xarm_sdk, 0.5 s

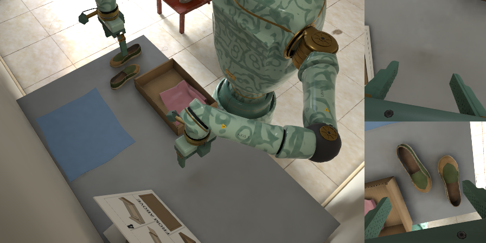R 503 -280 167, -1 1 -100, -1 -100 -1, 110. L 540 233 135, 0 0 -100, -100 0 0, 80. Base. Camera 801 499 926, -33 -41 -85, -80 60 2
right.set_servo_cartesian([503.1, -279.7, 166.5, -179.6, 0.4, -0.5])
right.set_gripper_position(849)
left.set_servo_cartesian([540.2, 233.4, 134.8, -179.9, 0.2, -90.0])
left.set_gripper_position(618)
base.move(0.0, 0.0, 0.0)

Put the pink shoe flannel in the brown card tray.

right.set_servo_cartesian([491.8, -227.7, 153.5, -179.6, 0.4, -0.5])
right.set_gripper_position(341)
left.set_servo_cartesian([540.1, 233.4, 134.5, -179.9, 0.2, -89.9])
base.move(0.1, -0.1, 0.0)
